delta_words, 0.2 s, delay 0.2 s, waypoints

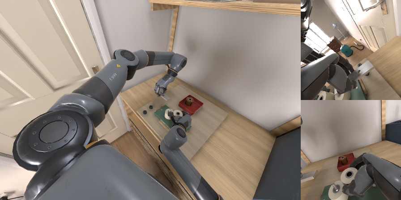R 167 511 348, -19 61 77, 97 0 24, 47, tips 17 13 124, 26 75 125, 6 78 124, -14 43 56. L 69 465 499, -3 100 -3, 77 4 63, 22, tips 16 -27 123, 25 -66 125, 6 -66 125, -14 -43 56. Base. Camera 639, 0 73 68, 100 0 0

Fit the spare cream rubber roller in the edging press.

R down 23 close 14t504533492i498481496m500483496r500500500 L near 1 tipaway 0 close 14t502476492i499513496m500512495r500500500 B500500500
